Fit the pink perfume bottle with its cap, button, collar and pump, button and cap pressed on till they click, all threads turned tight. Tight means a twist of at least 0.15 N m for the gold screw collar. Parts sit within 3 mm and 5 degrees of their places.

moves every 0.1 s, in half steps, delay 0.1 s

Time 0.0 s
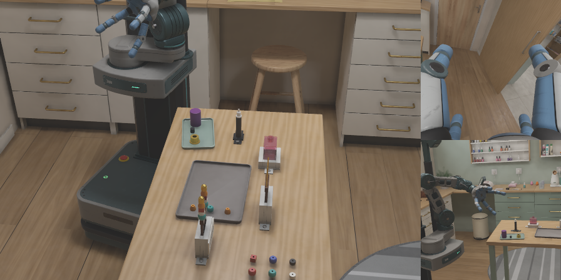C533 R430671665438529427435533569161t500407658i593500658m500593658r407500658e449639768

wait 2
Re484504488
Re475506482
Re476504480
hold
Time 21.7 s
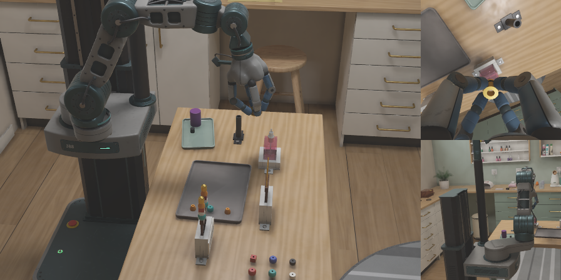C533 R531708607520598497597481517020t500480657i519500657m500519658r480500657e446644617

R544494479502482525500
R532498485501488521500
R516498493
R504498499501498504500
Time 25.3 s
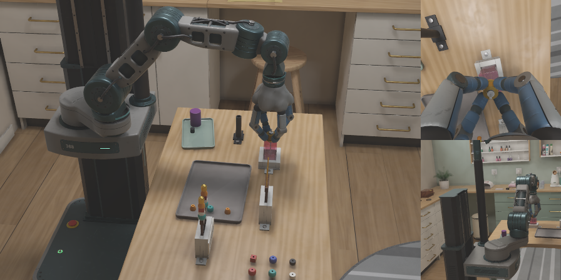C533 R540726602500600500533500405020t500480657i519500657m500519658r480500657e470653617

R502502502500606500500
R502502502500606500500
R502502502500606500500
R502502502500606500500
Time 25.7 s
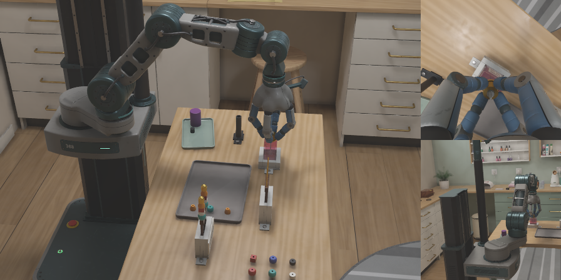C533 R540726602500600500457500410020t500480657i519500657m500519658r480500657e471652619

R502502502500606500500
R502502502500608500500
R502502502500608500500t500509496m500483491
R502502502500598500500
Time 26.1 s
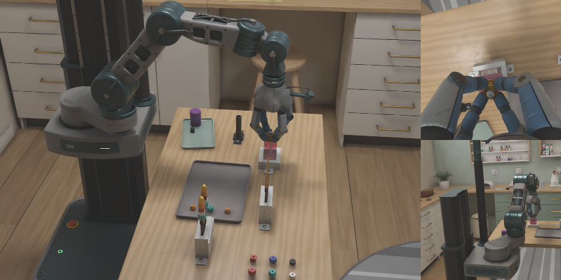C533 R540726602500600500406500466020t500480657i519500657m500519658r480500657e471651621

R502502502500562500500e498500500
R502502502498524500500
hold
hold
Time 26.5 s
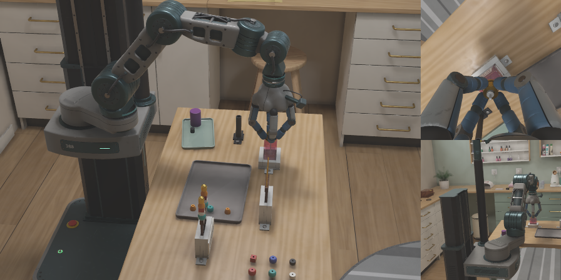C533 R540726602500600499400500503020t500480657i519500657m500519658r480500657e472650621

Rt500507497i490500495m500487493r511500494
R502500502500492500500t500502499i496500498m500495498r504500498
R502500502500454500500t500499500i501500500m500501500r499500500
R502500502502412500500t500497500i503500500m500503500r497500500
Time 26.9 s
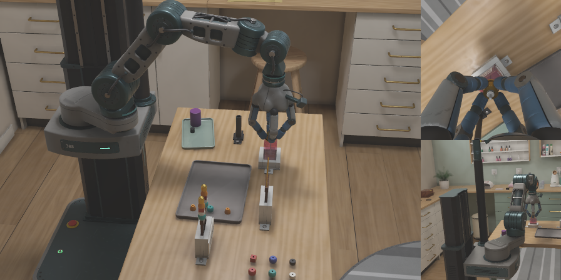C533 R540726602500600499400500501021t500480657i520500657m500520658r480500657e471650622

R502500500502390500500t500495500i505500500m500505500r495500500
R502500500500386498500t500494500i505500500m500506499r494500500
R498500500500388498500t500496500m500505499r496500500
R498500500500388500500t500499500m500502499
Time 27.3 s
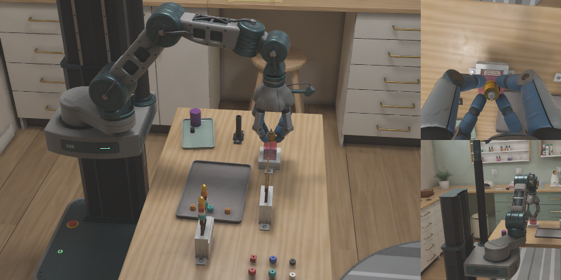C533 R541726603500600500425500434031t500475657i525500657m500525658r475500657e471651620

R500500500500388500500
R500500500500386500500m500499500
R498498500500386500500
R498500500500388500500
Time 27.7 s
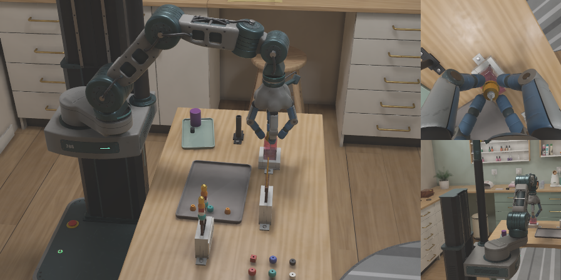C533 R540727603500600500508500400034t500474657i527500657m500527657r473500657e470652618

R500500500500388500500
R500500498500388502500
R500500500500386502500
R500500502500386500500
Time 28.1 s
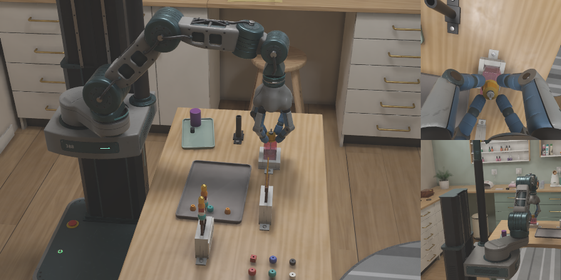C533 R540726602500600500579500438034t500474657i527500657m500526657r473500657e470654617

R500500500502388500500
R500500500500388500500
R500500500500388500500
R500498500500388500500
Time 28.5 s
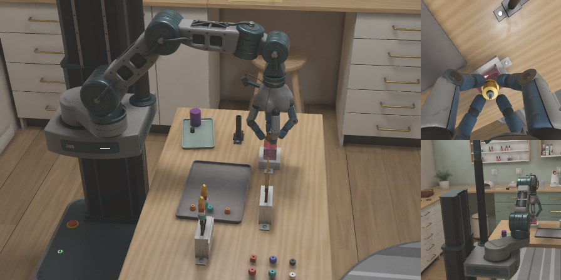C533 R540727602500600500599500517034t500474657i527500657m500526657r473500657e470655616

R500500500500388500500
R500502500500386500500e497512493
R500498500500386500500
R498498500500388500500
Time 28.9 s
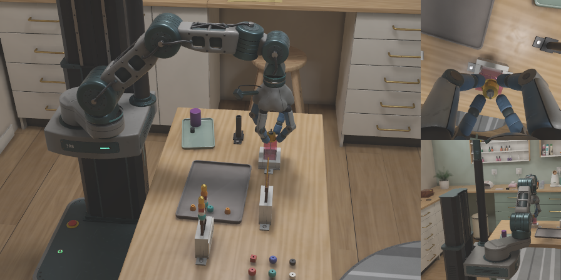C533 R540726602500600500554500584034t500474657i527500657m500526657r473500657e470657615

R500500502500388500500
R500500500500388500500
R500500500500386500500
R498500500500386500500
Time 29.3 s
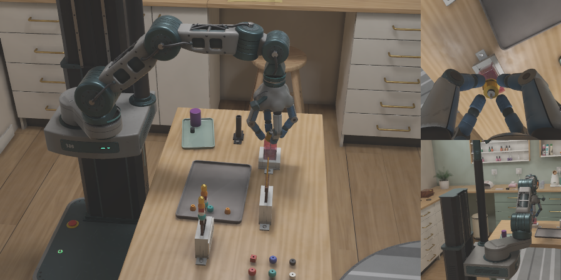C533 R540726602500600500485500599034t500474657i527500657m500526657r473500657e470658614

R498500500500388498500
R500500500500396498500
R500500500500434500500
R500500500500474500500
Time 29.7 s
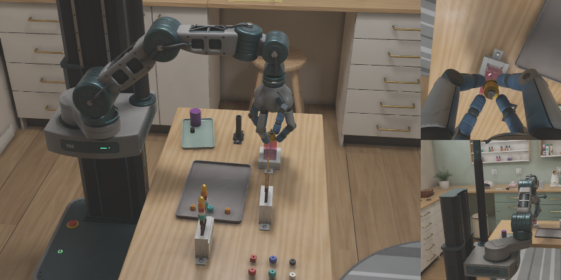C533 R540727602500600500414500552034t500474657i527500657m500526657r473500657e469659614

hold
Rt500505500i495500500m500496500r504500500
hold
Rt500505500i495500500m500496500r504500500
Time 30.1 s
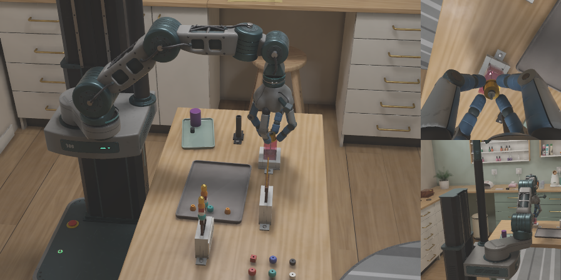C533 R540727602500600500412500547032t500475657i526500657m500526657r474500657e469659614

Rt500505500i495500500m500496500r504500500
Rt500505500i498500500m500496500r504500500
Rt500501500i500500499m500498500r504500500
Rt500499499i500500499m500501500r504500500
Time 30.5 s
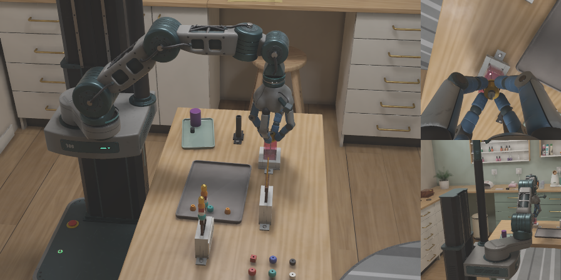C533 R540726602500600500412500548023t500480658i523500658m500522658r480500657e469659614

Rt500504498i495500498m500496498r502500499
Rt500508497i489500496m500491496r506500497
Rt500510497i487500495m500488495r509500495
R500500500500508500500
R500500500500546500500t500508496m500488495r510500495
R500500502500588500500t500508496i488500495
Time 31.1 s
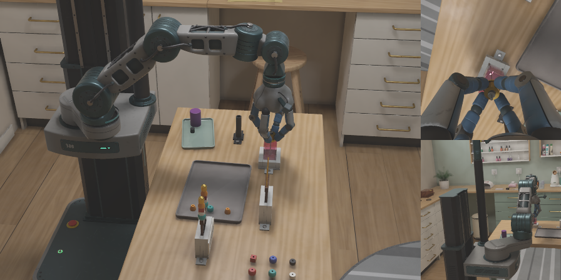C533 R540727602500600500415500553020t500482658i521500657m500521657r481500657e469659614

R500500502500608500500t500509496i487500494m500487494r510500495
R500500502500612500500t500510495i486500493m500486493r512500494e504502501
R500502500500614500500t500511495i484500493m500484493r513500494
R500502500500614500500r513500493
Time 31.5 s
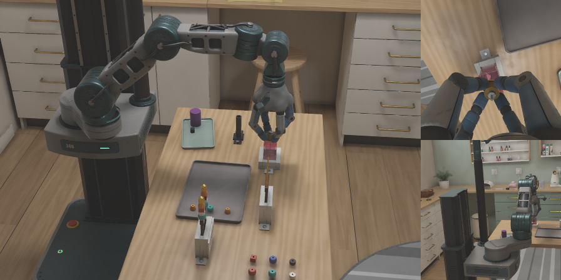C533 R540727602500600500467500594020t500482657i521500657m500521657r481500657e469658614

R500502502500612500500m500484492
R500502502500612500500
R500504502500614500500
R502504502502614500500
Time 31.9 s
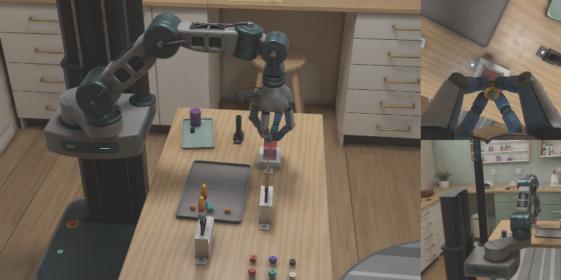C533 R540727602500600499556500583020t500482657i520500657m500520657r481500657e469657615

R502502500502612500500
R502504500500612500500
R502504500500614500500
R502502502500614500500
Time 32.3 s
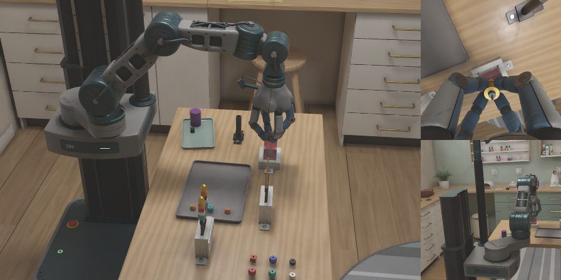C533 R540727602500600500599500514020t500482657i520500658m500520657r481500656e470656616

R502504500500612500500
R502504500500612500500
R502502500500612498500
R502502500500612498500
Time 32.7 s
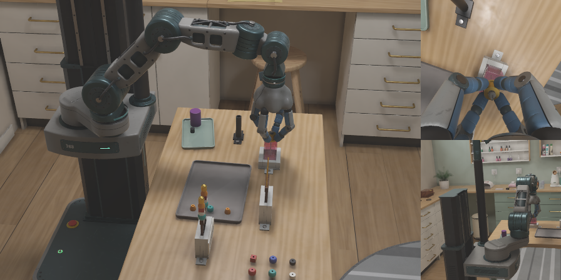C533 R540727602500600500577500436020t500482657i520500657m500520657r481500656e470654617

R500504500500614500500
R500504500500614500500
R500502500500612500500e500498502
R502502500500612500500
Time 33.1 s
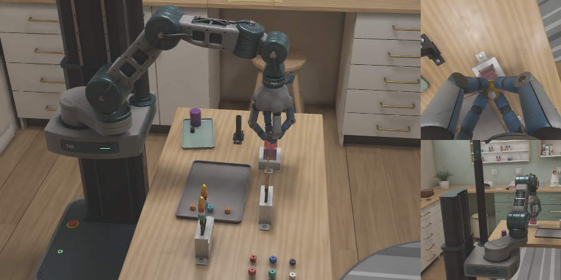C533 R540727602500600500505500400020t500482657i520500658m500520657r481500656e470653618

R500502500500614500500
R500502500500614500500
R500502500500612500500
R500502500500612500500
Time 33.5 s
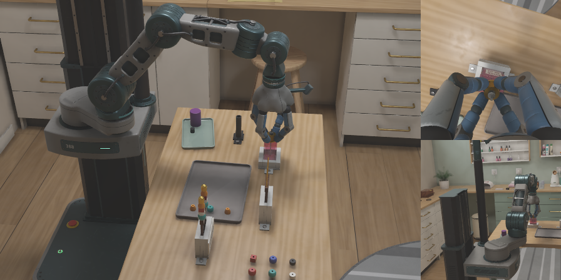C533 R540727603500600500430500429020t500482657i520500658m500520657r481500656e471652619

R500502500500614500500
R500502500500606500500
R500502500500568500500
hold
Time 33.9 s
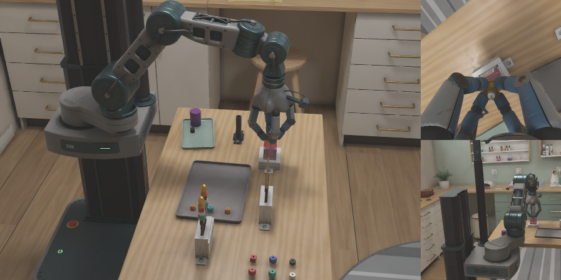C533 R540727602500600500400500498020t500482657i520500658m500520657r481500656e471651621

hold
hold
R500500500t500505497i492500496m500492496r507500497
R500498500500492500500t500499500i499500500m500499500r499500500
R500498500500454500500t500498500i502500500m500502500r498500500
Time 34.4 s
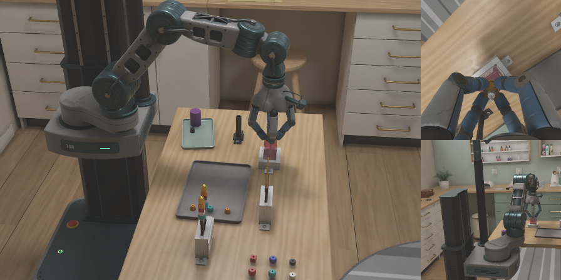C533 R540727602500600500400500502021t500481657i521500658m500521657r481500657e471650621

R500498500500412500500t500496500i504500500m500504500r496500500
R500500500500390500500t500493500i506500500m500506500r494500500
R500500500500386500500m500506500r494500501
R500498500500386500500t500497500i502500500m500502500r497500501
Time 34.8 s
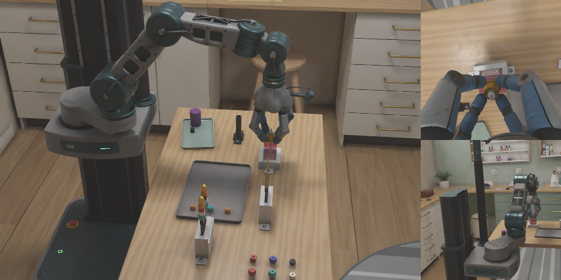C533 R540727603500600500418500443032t500475658i526500658m500526658r476500657e471651620

R500500500500388500500
R498500500500388500500
R498500500500386500500
R500498500500386500500
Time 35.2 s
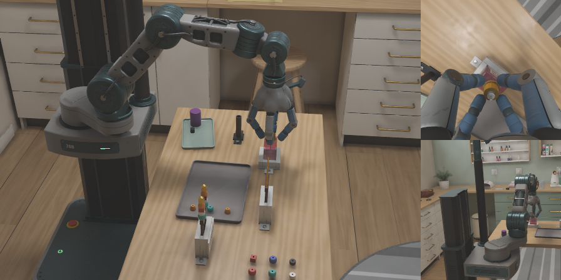C533 R540727603500600500477500403035t500473658i527500658m500527658r474500658e471652619

R500500500502388500500
R500500500502388500500
R500500500500388500500
R500500500500386500500
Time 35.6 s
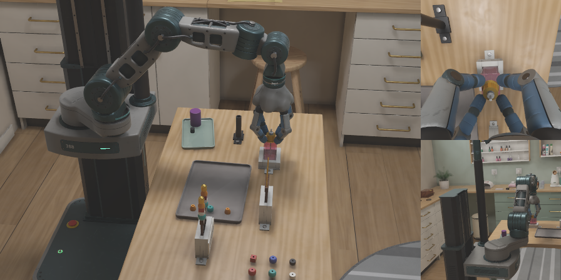C533 R540727602500600500564500423035t500473658i527500658m500527657r474500658e470654617

R500500500500386500500e498514489
R498500500500388500500
R498500500500388500500
R500500502500388500500
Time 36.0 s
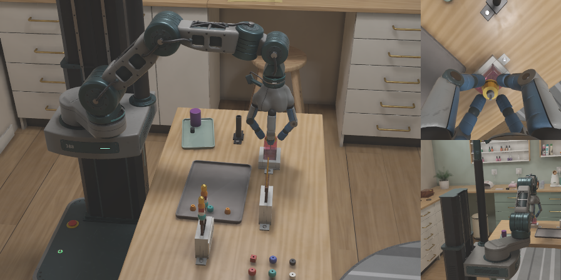C533 R540727602500600500599500486035t500473658i527500658m500527657r474500658e470656616

R500500500500388500500
R500498498500388500500
R500500500500386500500
R500500500500386500500
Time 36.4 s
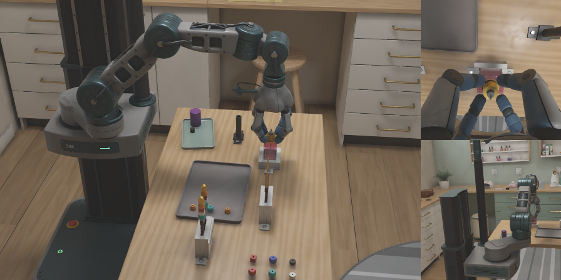C533 R540727602500600500571500571035t500473658i527500658m500527657r474500658e470657615

R500500500500388500500
R500500500500388500500
R500500502500388500500
R498498500500388500500
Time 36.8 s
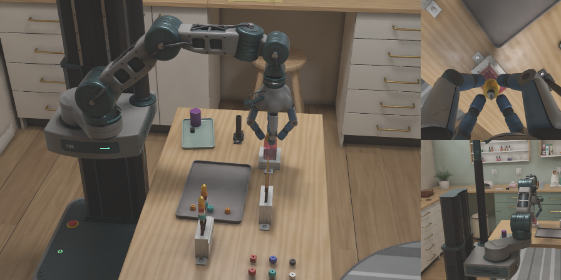C533 R541727602500600500495500600035t500473658i527500658m500527657r474500658e470658614

R498500500500386500500
R500500500500386500500
R500500502500394498500
R500500502500434498500
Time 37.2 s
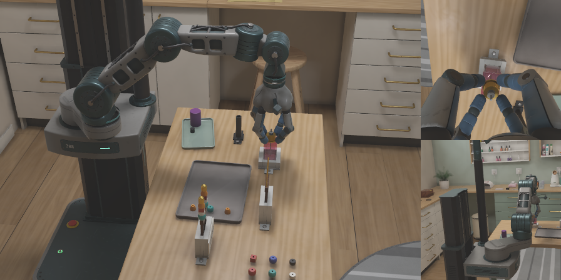C533 R540727602500600500423500564035t500473658i527500658m500527657r474500658e469659614

R498500498500476500500
hold
Rt500505500i494500500m500495500r506500500
R500500500
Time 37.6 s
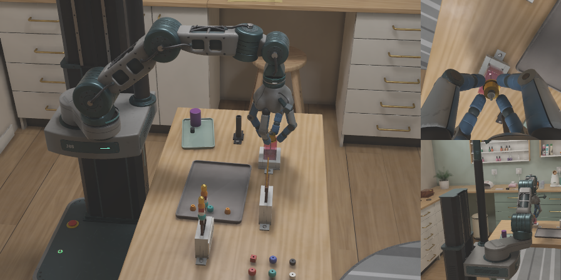C533 R540727602500600500412500547034t500474658i527500658m500527657r474500658e469659614

Rt500505500i494500500m500495500r506500500
Rt500505500i494500500m500495500r506500500
Rt500505500i499500499m500495500r506500500
Rt500502499i495500498m500497499r503500498
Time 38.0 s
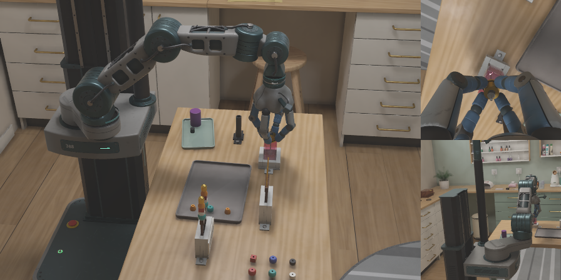C533 R540727602500600500412500548024t500479658i522500659m500522658r480500658e469659614

Rt500505497i489500495m500492496r509500495
Rt500507496i485500494m500489494r512500494
R500500500500508500500i487500494
R500500500500546500500
R500500500500588500500
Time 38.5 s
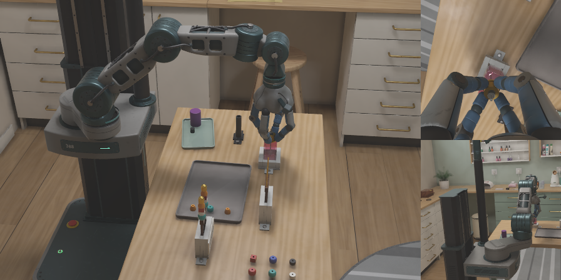C533 R540727602500600500415500553021t500481657i521500658m500520657r481500658e469660614

R500500502498608500500i487500494m500489495r512500494e501500504
R500500502498612500500t500508496i485500493m500488494r513500493
R500500502500612500500t500509496i484500492m500486493r515500492
R500502500500614500500i483500492
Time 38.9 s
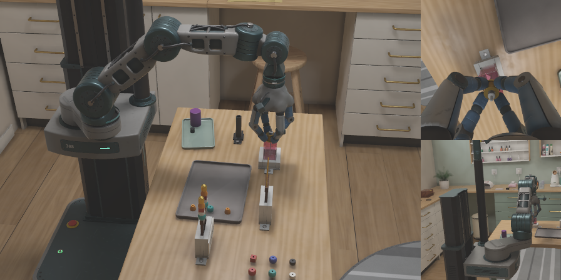C533 R540727602500600499477501597020t500481657i520500658m500520657r481500657e469659615

R500502500500614500500r515500492
R500502502500612500500m500486493
R500502500500612500500
R500502500500612500500
